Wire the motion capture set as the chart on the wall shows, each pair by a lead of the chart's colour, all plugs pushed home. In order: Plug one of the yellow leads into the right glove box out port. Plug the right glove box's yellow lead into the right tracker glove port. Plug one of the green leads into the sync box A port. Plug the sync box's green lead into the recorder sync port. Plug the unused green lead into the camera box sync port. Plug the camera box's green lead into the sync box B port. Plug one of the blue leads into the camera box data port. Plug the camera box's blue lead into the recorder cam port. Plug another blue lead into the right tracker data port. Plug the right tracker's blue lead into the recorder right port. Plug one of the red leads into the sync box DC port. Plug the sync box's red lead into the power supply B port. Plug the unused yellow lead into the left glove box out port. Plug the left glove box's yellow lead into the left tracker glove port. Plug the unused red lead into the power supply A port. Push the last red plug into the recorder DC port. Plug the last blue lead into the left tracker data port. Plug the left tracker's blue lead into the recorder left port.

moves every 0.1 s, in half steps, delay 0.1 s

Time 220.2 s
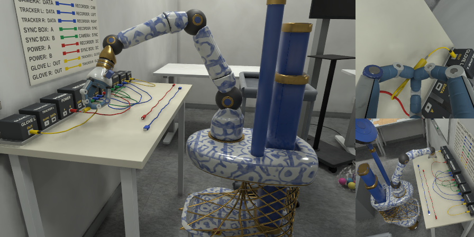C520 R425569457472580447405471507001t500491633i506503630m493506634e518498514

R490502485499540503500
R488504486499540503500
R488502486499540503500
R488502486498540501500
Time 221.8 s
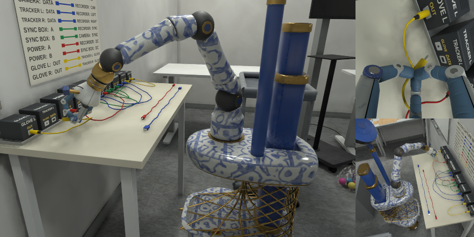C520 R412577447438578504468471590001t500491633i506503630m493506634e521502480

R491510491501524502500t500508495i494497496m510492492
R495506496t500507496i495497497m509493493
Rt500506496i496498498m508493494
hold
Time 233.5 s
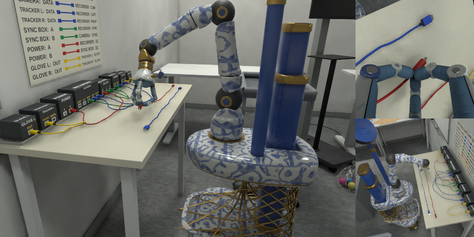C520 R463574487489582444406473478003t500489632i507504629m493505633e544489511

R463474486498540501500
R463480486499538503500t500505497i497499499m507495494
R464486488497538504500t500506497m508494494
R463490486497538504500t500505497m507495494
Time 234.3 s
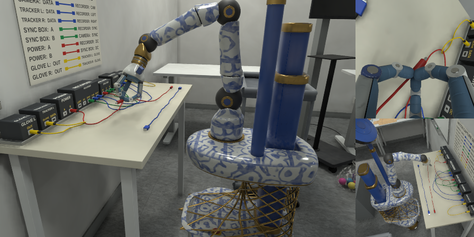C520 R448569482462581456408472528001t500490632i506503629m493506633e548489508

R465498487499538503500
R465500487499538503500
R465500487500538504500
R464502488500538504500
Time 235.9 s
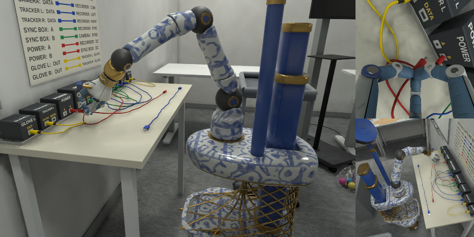C520 R415579472438577513482470594001t500490632i506502629m493506633e521497498

Rt500506497i497499499m508493494
Rt500505498i498500500m507494495
Ri498500499
R498500501t500505497i497499499
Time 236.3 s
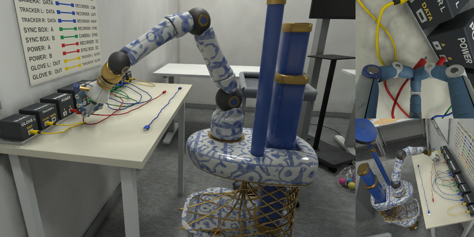C520 R414579472438577514483470594001t500490633i506503630m493506634e520497497

R489502504501502502500m508493494
R475504509501504502500
R469506510
R467506511501502502500
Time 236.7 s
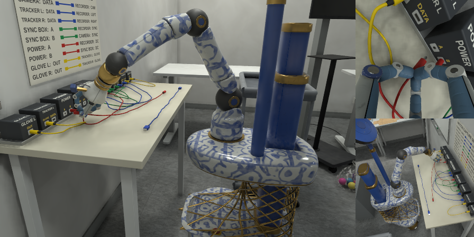C520 R411580473437577515485469594001t500490633i506503630m493506634e518498497

R471506509
R477504508501502502500
R481504508
R485502506
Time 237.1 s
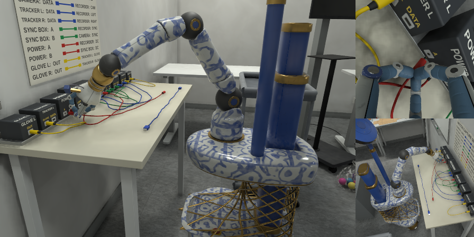C520 R405581475437576517487468594001t500490633i506503630m493506634e513501496

R489504506
R491504505
R492502502
R494500501
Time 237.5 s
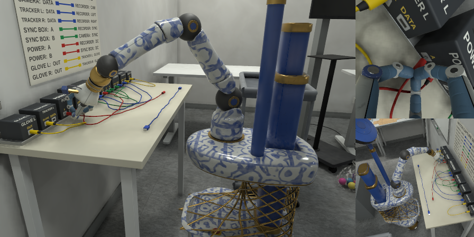C520 R403582476437576517487468594001t500490633i506503630m493506634e511502496

R494500501500500504500t500506496i496499498m509493493
R494500501501500506500t500507496i495498497m510492492
R491498500502500508500t500508495i494498496m511492491
R488498502501500506500
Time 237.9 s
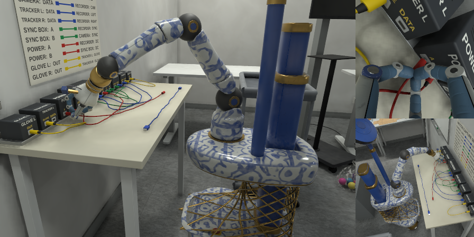C520 R402582476435574517488468594001t500490633i506503630m493506634e511502496

R486500503500500504500
R484500504
R484500504501500502500
R487500505
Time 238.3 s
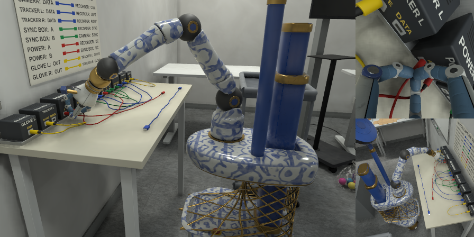C520 R401582476433573517488467594001t500490633i506502630m493506634e511503495

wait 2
R493500504
R498500501
R504500500
R507500501
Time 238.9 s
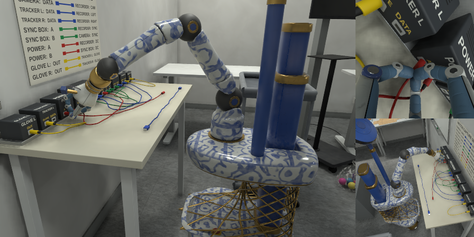C520 R401582476433572517488467594001t500490633i506502630m493506634e511503495

R507500501t500507496i496498497m510492492
Rt500506496i496498498m509493493
Rt500507496i495498497m510492492
Rt500508495i494497496m511491491
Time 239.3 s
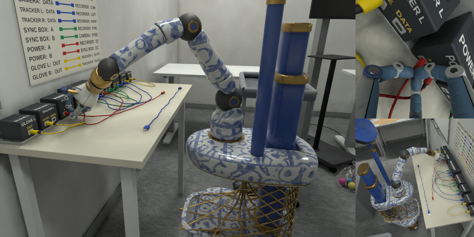C520 R401582476433572518489467594001t500491633i506503631m494506635e512502495

hold
Rt500501497i499500498m504495494
Rt500490500i510506501m491502497
Rt500484500i517511502m483507499
Rt500483501i517511502m481508499
Rt500488501m483509500
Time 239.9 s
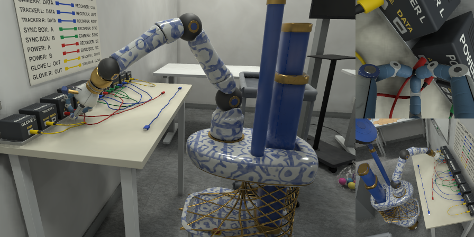C520 R402582476433572518489467594014t500483633i513507631m489507632e512502495

Rm486506499
Rt500498500m489505500
R501500502t500500499
Ri502501501
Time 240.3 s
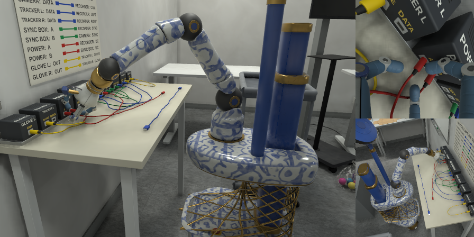C520 R402582476433572518489466594043t500471634i523514632m471516631e512502495

Rm499500501
R502496499m500499501
R504492500m502499502
R514478497m502499502
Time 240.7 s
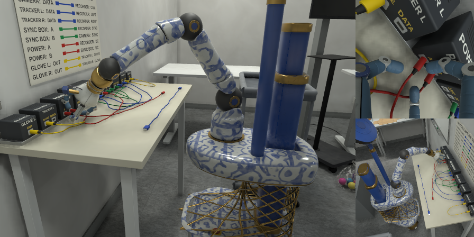C520 R402581476433572518489466594044t500472633i525514633m471516632e513502495

R526466497500502500500i499500500m503499501
R541458500500512500500i499500500m504498500
R552462508499526498500
R558474532499534498500
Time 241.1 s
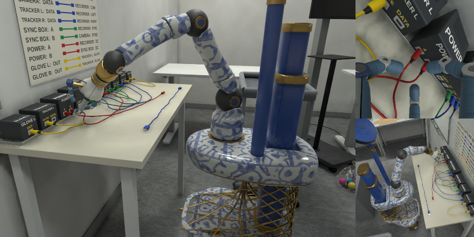C520 R408575476434572521494467594042t500472633i524514633m474515633e518499495

R559484559498538496500
R562492576498540496500
R561496583497542495500
R561500587497542495500
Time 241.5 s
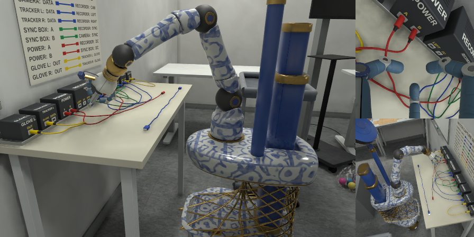C520 R421572489443573537518468593040t500472633i524514633m475514633e526495497

R560500588497540495500
R562500592497540495500
R561502590497540495500
R562502592497542495500
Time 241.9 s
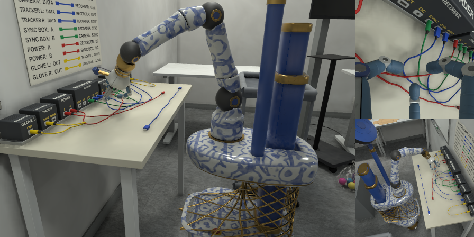C520 R434571507457576548542470585040t500472633i524514633m475514633e532492500

R563502593497542495500
R560502593495542496500
R560504593495540496500
R560504593496540497500
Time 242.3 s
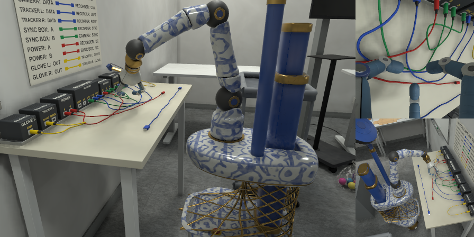C520 R447572527474579556564471571040t500472633i524514633m475514633e537491504

R560504593496540497500
R560504593496540497500
R562504592495540498500
R562506592495540498500
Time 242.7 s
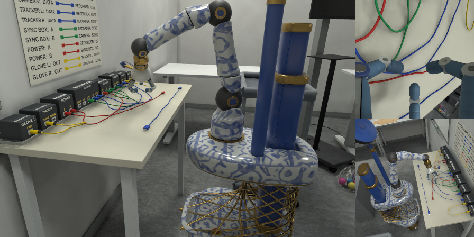C520 R461573549494581558583472548040t500472633i524514633m475514633e541490508

R561510590495540498500
R559514586497538499500
R555520579497536499500
R544524563497528499500
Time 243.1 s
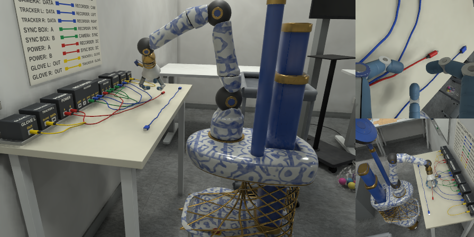C520 R474576567510583555593473525040t500472633i524514633m475514633e540490511

R531522544498520501500
R517512523500510500500
R507504508500504500500
R500500500
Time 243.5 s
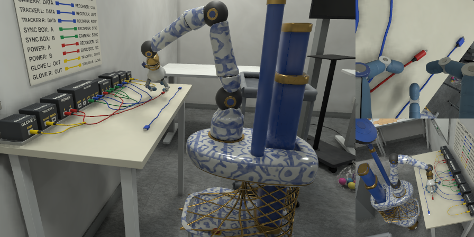C520 R478579573515584553595473516040t500472633i524514633m475514633e538491512

hold
R498502501t500503500i498498500m503499500
R501508511500504500500t500505500i496497500m505498500
R504516523500506500500i496497500
R505524529500508500500t500504500i495497500m505497500
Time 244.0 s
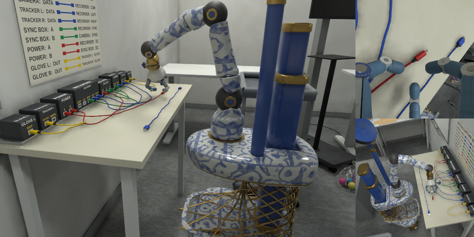C520 R478580573515584552595473515036t500474633i523513633m477513633e537491512

R505528529500508500500t500503500i495497500m505497500
R504528520t500503500
R503524510500502500500t500503500
R502514504t500501498i497498498m503498498
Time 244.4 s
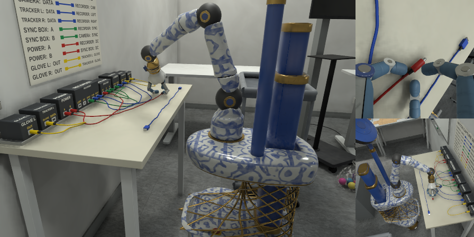C520 R479585579518584551596473510025t500479633i517510633m483510633e531492514

Rt500501500i500500499m500500499
Rt500501500i501500500
Ri501501501m499501501
Rt500502500i498499501m502499501
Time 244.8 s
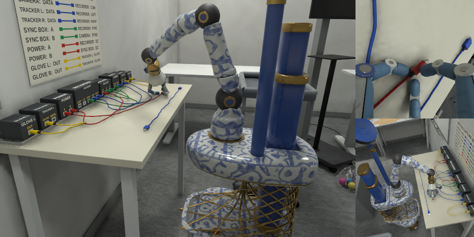C520 R480587580518584551596473510021t500481633i516509633m484510633e530493514

Rt500505500i496498500m504498500
R500502500m504497500
R500504500t500505500i495497500m504497500
Rt500504500i496498500m504497500
R500504500t500504500i500500501m504497500
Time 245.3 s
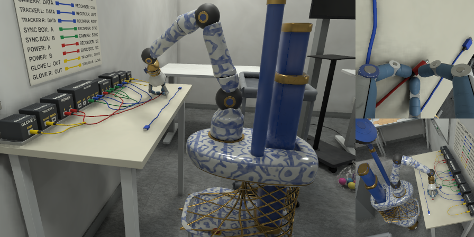C520 R480587580518584552596473510011t500487633i513507633m489506633e530493514

Rt500504500i501500500m505497500
R500506500t500504500m505498500
Rt500501499i497499498m502499498
Rt500503498i493496497m505497496
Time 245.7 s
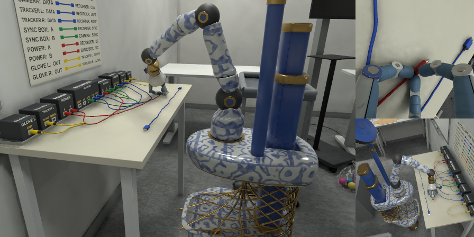C520 R480588579518584552596473510008t500490633i514508633m492506634e530493514

Rt500503497
R501496502
R501488502
R501480502m505496496
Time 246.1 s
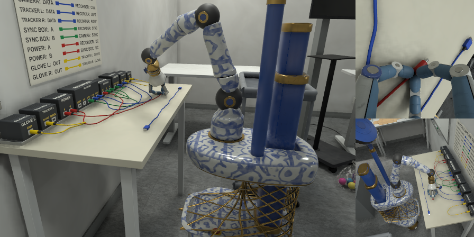C520 R480587580518584551596473510005t500489633i510505631m492506633e530493514

R500474500t500504497i497498498
R500468500t500505497i496498498m506495495
R500464500m506495495
R500476500
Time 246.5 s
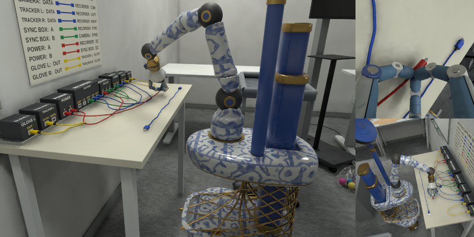C520 R480581580518584551596473510002t500490632i507503629m492506633e533492514

hold
hold
hold
R491486487502492499500
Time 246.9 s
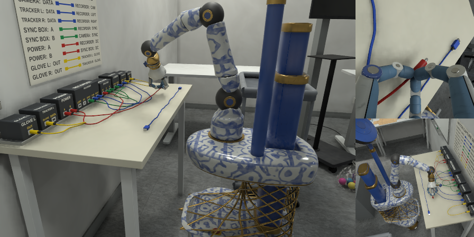C520 R480579580518584551596473510002t500490632i506503629m492506633e534491514

R478472473502482499500
R467458456503472501500
R459452450502466499500
R456454444502462499500
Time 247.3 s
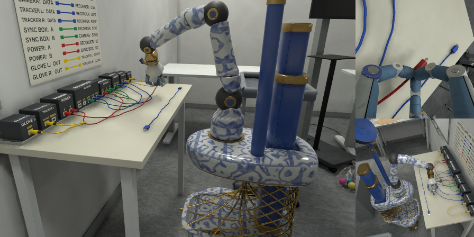C520 R474573573510583555593473524002t500490632i506503629m492506633e538490512

R456462444500460500500t500505497i498499499m507494495
R458472443501460502500
R458480443503462501500t500506497i497499499m507494494
R458486443502462499500t500506496i496498498m508493493
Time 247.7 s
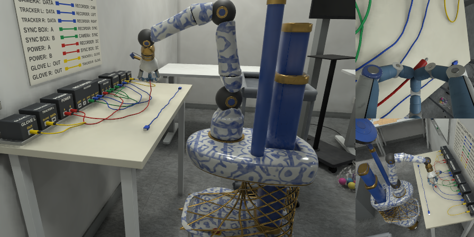C520 R465566561494582556583473548002t500490632i506503629m492506633e545489510

R457490442500460500500i497499499m508494494
R458492443501460502500t500506497m507494494
R458494443501460502500t500506496i497498498m508493493
R458496443501460502500t500507495i496498497m509493492
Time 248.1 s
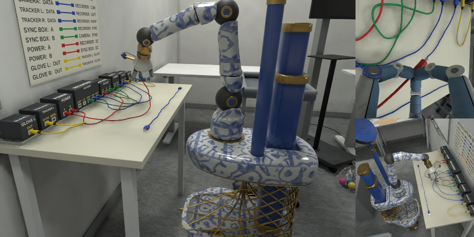C520 R455564549478581554566472569001t500491633i506503630m493506633e547489509

R458500443501462502500t500506496i496498498m509493493
R458502443501460502500i497498499m508493494
R458504443501460502500t500505497i498499499m507494494
R458506443501460502500t500506496i497498498m508493493
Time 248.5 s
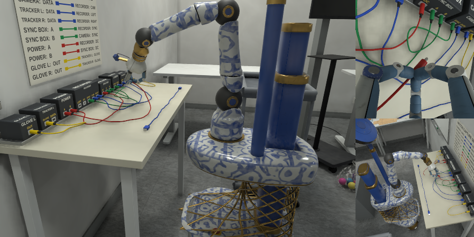C520 R446564537464581546544471585001t500491633i506503630m493506634e548489508

R455508443501460502500t500507495i496498497m509493492
R456512444499460503500t500508495i495497497m510492492
R454516445499462503500
R452524446501460502500
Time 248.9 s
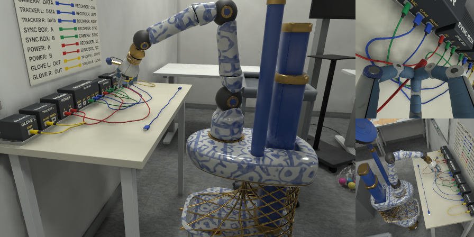C520 R437566525451580535519471594001t500491633i506503630m493506634e545489508

R450532446501460502500i495497496
R448542446499460503500
R448550451499464503500
R457546460498470501500
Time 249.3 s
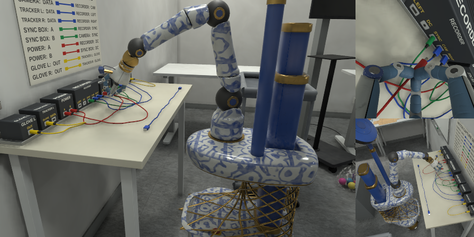C520 R426573513442579520493470595001t500491633i506503630m493506634e538490506

R469534472498478501500
R483518486499488503500
R495506496t500507495i496498497m509492492
Rt500506496i497498498m508493493
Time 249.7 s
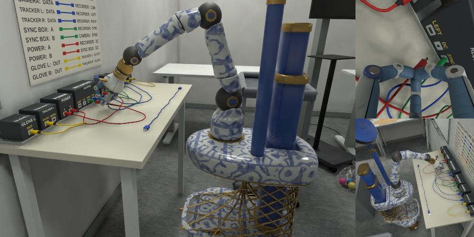C520 R420579507440579513481470593001t500491633i506503630m493506634e531492506

hold
R496500502
R487502505
R474504507
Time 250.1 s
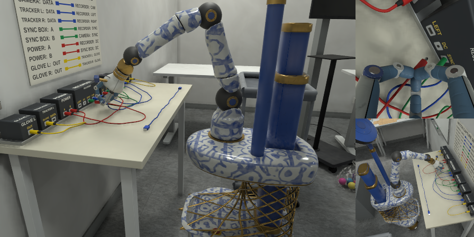C520 R420579507439578513481470594001t500491633i506503630m493506634e531492506

R467506511499500503500
R466506509
R471506509
R477504508501502502500
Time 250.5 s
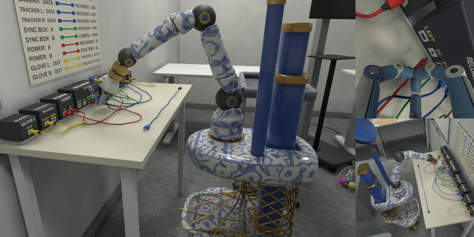C520 R413580509439578512481470594001t500491633i506503630m493506634e525494506

R481504508
R487504505
R489504506
R491502505
